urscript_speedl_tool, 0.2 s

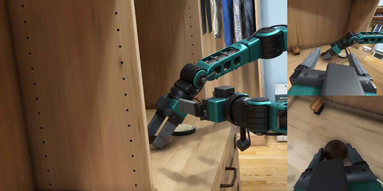R -13 394 1276, -62 75 -22, -33 0 94, 75. L 112 269 1146, -49 0 87, 87 0 49, 94. Camera 416, -2 21 98, 99 10 0

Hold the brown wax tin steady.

speedl(in_tool([0.000, 0.000, 0.000, 0.00, 0.00, 0.00]), a=5) # right
rq_move(92) # right
speedl(in_tool([0.000, 0.000, 0.000, 0.00, 0.00, 0.00]), a=5) # left
rq_move(0) # left
